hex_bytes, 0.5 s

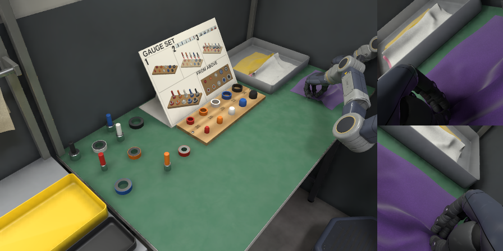R 663 748 1202, -4 100 2, -70 -4 71, 1, tips 15 37 123, 21 52 125, 4 54 125, -13 49 121, -28 51 109. L 536 746 1077, 7 99 11, 55 5 -83, 2, tips 16 -37 123, 21 -51 125, 4 -56 125, -13 -48 122, -28 -50 110. Base. Camera 1602, 0 65 76, 100 0 0

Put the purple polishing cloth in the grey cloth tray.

7FC7FE7FE800800800FFF83498F7277F371579280E78B7C28007F48027FE7F38008017FE7F9800800800FFF8336777317ED8EE7848158897C28188467DB800800800800800800
